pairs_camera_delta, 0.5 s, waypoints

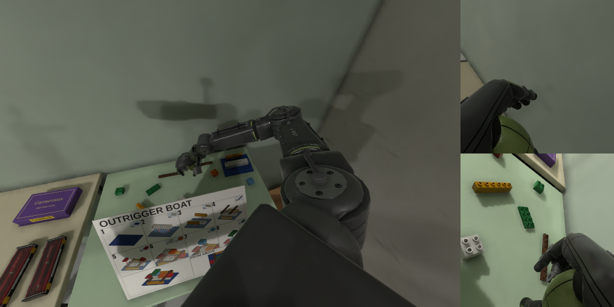R -196 96 750, 0 62 78, -100 -3 3, 24, tips 15 19 125, 15 74 125, 7 43 74, -10 40 66, -22 39 59. L -527 -16 200, 23 -39 89, 97 14 -19, 96, tips 15 12 123, 21 -106 124, 4 -106 125, -13 -107 122, -28 -104 102. Base. Head -50 46. Camera 690, 0 -69 -72

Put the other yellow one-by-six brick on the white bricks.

R: position x=-106 y=+61 z=-57 rotation rx=+4.0 ry=-22.4 rz=-22.0 grip=+1 thumb thumb_x=+0 thumb_y=+0 thumb_z=+0 index index_x=+0 index_y=+0 index_z=+0 middle middle_x=+0 middle_y=+0 middle_z=-1 ring ring_x=+0 ring_y=+0 ring_z=+0 little little_x=+1 little_y=+0 little_z=-1 | L: position x=+0 y=+0 z=+0 rotation rx=+0.1 ry=+0.0 rz=+0.0 | base forward=+0 left=+0 turn_left=+0.0
